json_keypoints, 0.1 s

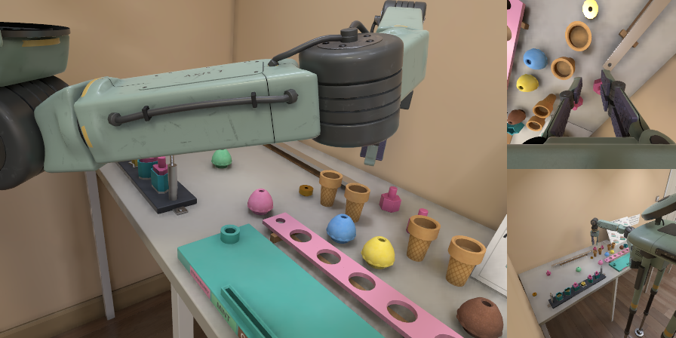R 807 -63 124, -2 0 -100, 85 53 -1, 32. Base. Camera 214 -455 370, 55 73 -41, 81 -58 6
{"arm": {"points": [809.5, -63.2, 244.4, 785.6, -77.0, 124.8, 829.2, -49.5, 124.1]}, "base": [0.0, 0.0, 0.000]}

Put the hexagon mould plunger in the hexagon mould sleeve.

{"arm": {"points": [844.8, -88.0, 225.1, 822.4, -102.4, 105.3, 866.0, -74.9, 104.9]}, "base": [0.0, 0.1, 0.000]}
